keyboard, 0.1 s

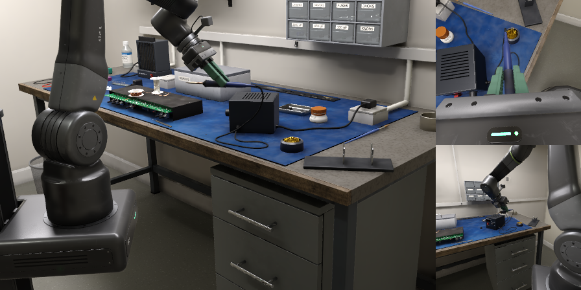R 2 281 1376, 65 73 -21, -32 1 -95, 17. Camera 462, -1 32 95, 100 4 0

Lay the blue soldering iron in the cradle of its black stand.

> d20 f1 s12 x17
